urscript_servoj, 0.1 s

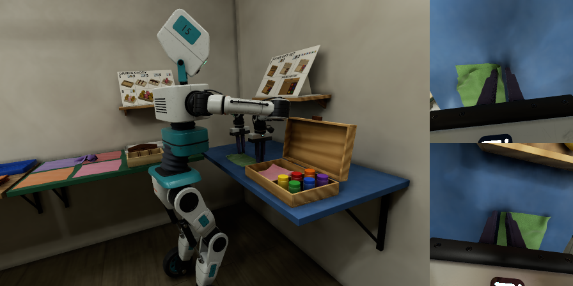R joints 80 42 -97 106 -100 77 -15, 428 -159 818, 0 5 -100, -99 16 0, 20. L joints 94 19 -115 90 -84 64 -30, 462 60 818, -1 -5 -100, 99 -15 0, 20. Torso joints 356. Base. Camera -408 -1080 1234, 49 84 -23, 85 -52 -8
servoj([1.3964, 0.7291, -1.6883, 1.8587, -1.7473, 1.3390, -0.2586]) # right
rq_move(215) # right
servoj([1.6451, 0.3323, -2.0025, 1.5737, -1.4648, 1.1190, -0.5276]) # left
rq_move(215) # left
set_torso([0.356])
set_base([0.000, 0.000, 0.0000])

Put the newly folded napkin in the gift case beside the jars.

servoj([1.3971, 0.7211, -1.6837, 1.8246, -1.7396, 1.3384, -0.2859]) # right
servoj([1.6374, 0.3178, -1.9947, 1.5318, -1.4541, 1.1264, -0.5553]) # left
set_base([0.000, 0.000, -0.0001])
